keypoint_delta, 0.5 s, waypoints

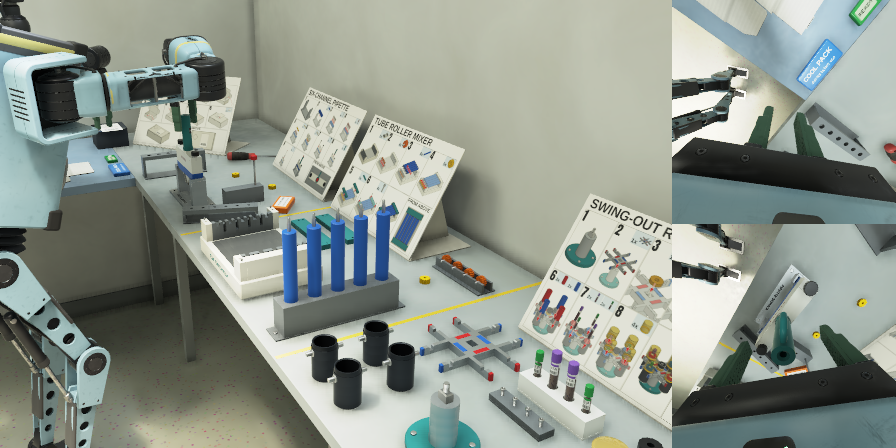R -441 468 1928, 1 100 0, 22 -1 98, 96. L -748 515 2108, -1 100 0, 65 1 76, 30. Base. Camera 1508, 0 38 93, 100 0 0

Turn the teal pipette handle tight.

R500500499614498540387501464 L499500499502499502502500502 B500500500
